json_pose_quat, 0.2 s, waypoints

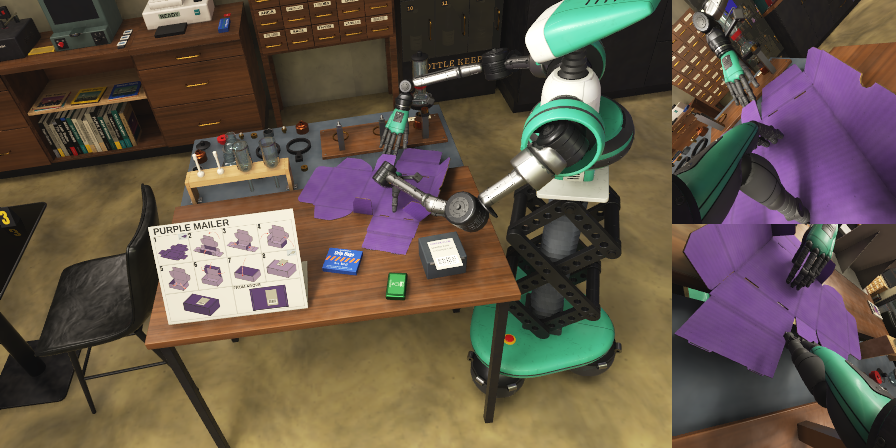R 580 -279 818, 3 -19 -98, 18 97 -18, 27, tips 55 104 74, 27 141 100, 4 150 106, -17 142 101, -39 121 88. L 518 39 814, 1 -4 -100, -13 99 -4, 96, tips 15 14 122, 21 -106 124, 4 -106 125, -13 -107 122, -28 -104 102. Base. Camera 82 1451 2069, 32 -66 -67, -94 -33 -12
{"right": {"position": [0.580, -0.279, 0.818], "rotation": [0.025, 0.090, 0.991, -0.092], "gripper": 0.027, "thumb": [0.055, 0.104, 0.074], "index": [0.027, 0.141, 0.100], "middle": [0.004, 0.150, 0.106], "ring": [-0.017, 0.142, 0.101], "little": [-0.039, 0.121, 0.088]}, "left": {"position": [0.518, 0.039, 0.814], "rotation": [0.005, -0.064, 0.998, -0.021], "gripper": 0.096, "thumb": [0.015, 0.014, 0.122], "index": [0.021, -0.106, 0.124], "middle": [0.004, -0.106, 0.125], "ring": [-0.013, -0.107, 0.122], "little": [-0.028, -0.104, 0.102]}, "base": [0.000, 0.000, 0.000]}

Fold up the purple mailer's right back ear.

{"right": {"position": [0.582, -0.276, 0.811], "rotation": [0.031, 0.091, 0.995, -0.019], "gripper": 0.031, "index": [0.027, 0.144, 0.095], "middle": [0.006, 0.157, 0.097], "ring": [-0.018, 0.145, 0.097], "little": [-0.040, 0.122, 0.086]}, "left": {"position": [0.517, 0.040, 0.797], "rotation": [-0.004, -0.064, 0.998, -0.006], "gripper": 0.089, "thumb": [0.014, 0.005, 0.125], "index": [0.021, -0.106, 0.125], "middle": [0.002, -0.110, 0.126], "ring": [-0.012, -0.107, 0.121], "little": [-0.028, -0.105, 0.103]}, "base": [0.000, 0.000, 0.001]}
